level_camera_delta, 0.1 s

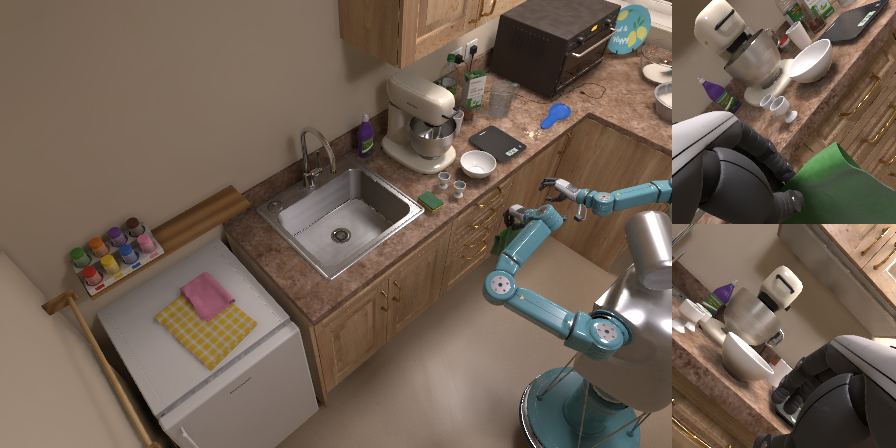R 752 1416 1360, -40 77 49, -49 -64 59, 32, tips 15 23 124, 21 70 126, 4 70 125. L 559 1353 1140, -5 99 12, 43 13 -89, 1, tips 16 -42 122, 21 -57 124, 5 -58 124. Base. Camera 2399, -5 75 66, 100 6 0

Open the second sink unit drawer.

R500521500500500500501t500500500m500500500 L499521500500500500499t502487495i499509497m500503499 B500500500
